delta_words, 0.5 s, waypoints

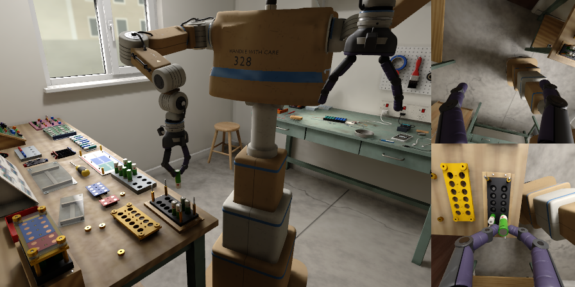R -127 413 799, 0 100 0, 71 0 70, 12, tips 0 -14 145, 0 14 146. L 312 129 582, 0 100 0, -90 0 43, 126, tips 0 75 146, 0 -74 147. Base. Camera 1371, 0 36 93, 100 0 0

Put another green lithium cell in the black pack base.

R left 1 down 32 tipaway 0 close 12t500515494i500478490 L left 1 away 1 B500500500
